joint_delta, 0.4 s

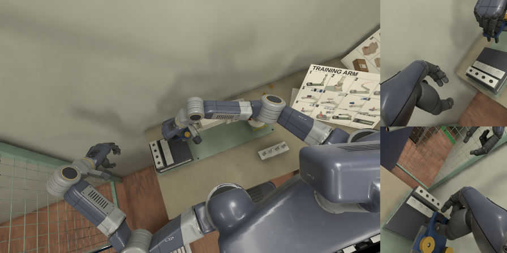R joints -27 79 -59 53 66 -68 -19, 433 308 280, 14 2 -99, 2 100 2, 14, tips 15 26 124, 15 67 125, 7 44 70, -10 41 62, -21 39 57. L joints 90 87 -60 67 103 -92 -46, 405 560 360, 0 -1 -100, -91 42 0, 34, tips 15 -22 124, 24 -71 125, 6 -71 125, -10 -40 66, -21 -39 60. Torso joints 600. Base. Camera 98 245 1065, 41 -3 -91, -34 -93 -13

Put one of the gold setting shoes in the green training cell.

R491558503479532462504499t500501500i500500500m500500503r500500503l501500503 L499504502498502497501501t500500500m500500500r500500500l500500500 T497 B500500500
